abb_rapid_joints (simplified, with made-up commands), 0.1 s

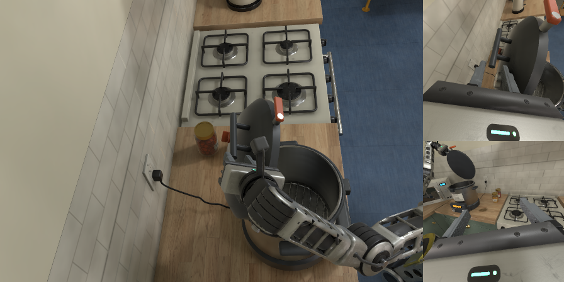R joints 33 48 24 95 -61 91 -44, 428 -333 365, 41 91 -7, 91 -40 12, 110. L joints 141 68 -73 42 98 -103 -65, 407 567 534, 80 -32 -51, -56 -70 -44, 35. Torso joints 468. Camera 33 830 1235, 52 -29 -80, -65 -75 -14
T_ROB_R: MoveAbsJ [33.5,47.8,23.9,95.0,-60.8,90.9,-43.6], v10, fine, tool0;
T_ROB_R: g_MoveTo 110.0;
T_ROB_L: MoveAbsJ [141.1,67.7,-73.0,42.5,97.6,-103.5,-65.4], v10, fine, tool0;
T_ROB_L: g_MoveTo 34.9;
Set_torso [467.8];

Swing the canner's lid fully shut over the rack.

T_ROB_L: MoveAbsJ [139.3,65.8,-73.2,40.4,97.5,-103.2,-67.2], v100, fine, tool0;
